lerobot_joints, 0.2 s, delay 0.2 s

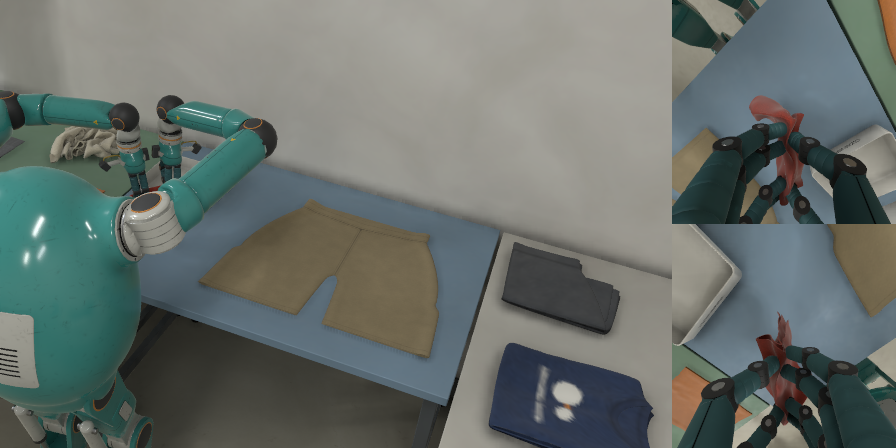R joints 103 48 -85 98 -76 78 28, 445 -68 976, -5 7 -100, -75 -67 -1, 1, tips 0 -13 145, 12 9 147, -12 2 147. L joints 91 35 -66 107 -94 92 131, 391 -10 974, 5 -6 -100, 75 67 -1, 0, tips 0 13 145, 12 -5 145, -12 -4 146. Torso joints 478. Base. Camera -1027 -789 2093, 79 14 -60, 23 -97 9
{"right_j1.pos": 102.9, "right_j2.pos": 48.4, "right_j3.pos": -84.9, "right_j4.pos": 98.4, "right_j5.pos": -75.7, "right_j6.pos": 77.9, "right_j7.pos": 27.7, "right_grip.pos": 1, "right_thumb_x.pos": 0.0, "right_thumb_y.pos": -12.9, "right_thumb_z.pos": 145.1, "right_index_x.pos": 11.5, "right_index_y.pos": 8.9, "right_index_z.pos": 146.7, "right_middle_x.pos": -11.5, "right_middle_y.pos": 2.3, "right_middle_z.pos": 147.0, "left_j1.pos": 91.2, "left_j2.pos": 35.0, "left_j3.pos": -66.0, "left_j4.pos": 106.8, "left_j5.pos": -93.9, "left_j6.pos": 92.2, "left_j7.pos": 131.5, "left_grip.pos": 0, "left_thumb_x.pos": 0.0, "left_thumb_y.pos": 12.7, "left_thumb_z.pos": 145.0, "left_index_x.pos": 11.5, "left_index_y.pos": -4.8, "left_index_z.pos": 144.8, "left_middle_x.pos": -11.5, "left_middle_y.pos": -4.0, "left_middle_z.pos": 145.9, "t1.pos": 478.2, "forward.pos": 0.0, "left.pos": 0.0, "turn_left.pos": 0.0}

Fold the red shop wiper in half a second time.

{"right_j1.pos": 104.2, "right_j2.pos": 53.6, "right_j3.pos": -86.8, "right_j4.pos": 107.4, "right_j5.pos": -75.8, "right_j6.pos": 74.9, "right_j7.pos": 43.2, "right_grip.pos": 0, "right_thumb_x.pos": 0.0, "right_thumb_y.pos": -0.2, "right_thumb_z.pos": 139.9, "right_index_x.pos": 11.5, "right_index_y.pos": -1.4, "right_index_z.pos": 142.3, "right_middle_x.pos": -11.5, "right_middle_y.pos": -9.3, "right_middle_z.pos": 141.2, "left_j1.pos": 91.5, "left_j2.pos": 34.2, "left_j3.pos": -65.9, "left_j4.pos": 108.4, "left_j5.pos": -93.1, "left_j6.pos": 92.0, "left_j7.pos": 121.8, "left_grip.pos": 0, "left_thumb_x.pos": 0.0, "left_thumb_y.pos": 2.1, "left_thumb_z.pos": 140.0, "left_index_x.pos": 11.5, "left_index_y.pos": 1.0, "left_index_z.pos": 142.5, "left_middle_x.pos": -11.5, "left_middle_y.pos": 5.0, "left_middle_z.pos": 141.8, "t1.pos": 478.1, "forward.pos": 0.0, "left.pos": -0.1, "turn_left.pos": 0.0}
